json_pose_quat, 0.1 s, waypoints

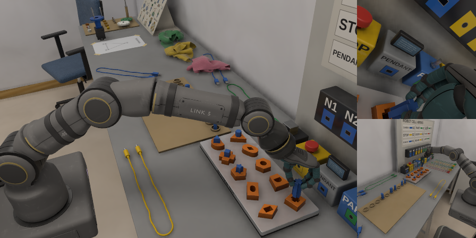R 648 -261 97, 1 -2 -100, 86 -52 1, 11, tips 12 26 104, 20 51 105, 5 49 105. Base. Camera 248 -642 635, 25 79 -56, 93 -35 -7
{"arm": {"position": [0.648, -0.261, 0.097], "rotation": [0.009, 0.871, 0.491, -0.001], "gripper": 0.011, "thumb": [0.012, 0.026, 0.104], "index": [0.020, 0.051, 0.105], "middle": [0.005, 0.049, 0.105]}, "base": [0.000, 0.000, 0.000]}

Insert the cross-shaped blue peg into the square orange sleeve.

{"arm": {"position": [0.650, -0.260, 0.088], "rotation": [-0.007, 0.878, 0.478, -0.005], "gripper": 0.000, "thumb": [0.012, 0.036, 0.101], "index": [0.019, 0.047, 0.103], "middle": [0.006, 0.044, 0.103]}}
